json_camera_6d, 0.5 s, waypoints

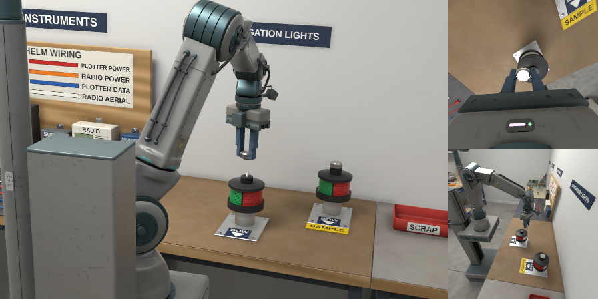R 57 9 1458, -3 96 29, 74 21 -63, 30. Camera 601, 4 -96 -28
{"arm": {"position": [0.057, 0.009, 1.458], "rotation": [0.668, -0.196, 0.718, 0.743, 0.215, -0.633], "gripper": 0.030}}

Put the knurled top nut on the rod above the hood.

{"arm": {"position": [0.065, 0.027, 1.431], "rotation": [0.531, -0.223, 0.818, 0.847, 0.178, -0.501], "gripper": 0.020}}
